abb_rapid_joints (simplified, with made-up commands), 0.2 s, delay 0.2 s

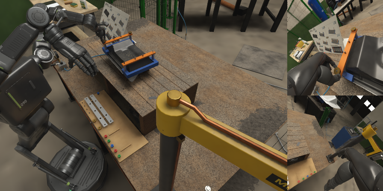R joints 130 3 -80 72 -90 101 -111, 429 71 639, 0 0 -100, 100 0 0, 96, tips 15 -12 123, 21 106 124, 4 106 125, -13 107 122, -28 104 102. L joints 50 131 -57 116 75 -82 98, 152 659 398, 1 1 -100, 19 -98 -1, 10, tips 16 -29 125, 15 -65 126, 6 -44 75, -9 -41 67, -21 -40 61. Torso joints 378. Base. Camera 885 -399 1090, -27 63 -73, 94 33 -5
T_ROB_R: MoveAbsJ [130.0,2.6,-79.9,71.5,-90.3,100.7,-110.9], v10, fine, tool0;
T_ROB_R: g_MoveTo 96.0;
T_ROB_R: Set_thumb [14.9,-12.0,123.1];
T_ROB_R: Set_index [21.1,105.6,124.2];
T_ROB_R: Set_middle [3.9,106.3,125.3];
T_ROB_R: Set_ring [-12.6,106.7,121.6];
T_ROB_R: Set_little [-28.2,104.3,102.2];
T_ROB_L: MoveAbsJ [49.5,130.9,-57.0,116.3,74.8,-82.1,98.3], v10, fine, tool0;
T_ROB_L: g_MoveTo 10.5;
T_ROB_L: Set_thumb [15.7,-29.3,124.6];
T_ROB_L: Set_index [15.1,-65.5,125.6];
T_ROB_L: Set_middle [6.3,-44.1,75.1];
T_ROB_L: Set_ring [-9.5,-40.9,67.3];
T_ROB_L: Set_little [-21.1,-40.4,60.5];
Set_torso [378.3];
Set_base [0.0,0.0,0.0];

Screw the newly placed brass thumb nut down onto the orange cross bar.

T_ROB_L: g_MoveTo 0.0;
T_ROB_L: Set_thumb [8.0,-37.9,123.8];
T_ROB_L: Set_index [22.9,-56.8,124.0];
T_ROB_L: Set_middle [6.2,-44.2,74.4];
T_ROB_L: Set_ring [-9.4,-40.9,67.4];
T_ROB_L: Set_little [-20.8,-40.4,59.7];
Set_base [0.0,-0.2,0.0];
